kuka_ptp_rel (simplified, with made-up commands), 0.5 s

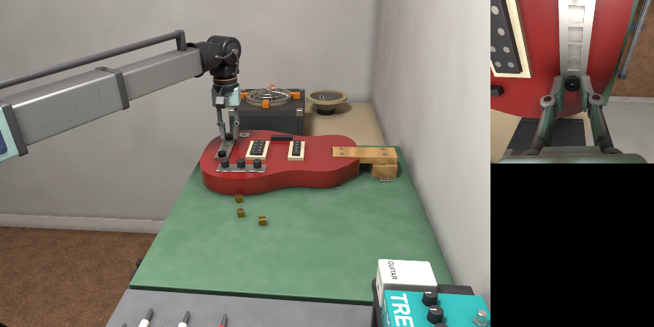R joints 33 93 199 199 0 -93 142, 768 -469 80, 0 0 -100, -9 100 0, 21. Torso joints 621. Base. Camera -322 -708 526, 88 16 -44, 16 -99 -5

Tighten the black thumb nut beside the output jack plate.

PTP_REL {A1 0.05, A2 -0.01, A3 0.8, A4 0.8, A5 0.21, A6 -0.42, A7 11.67}
GRIP(0.0)
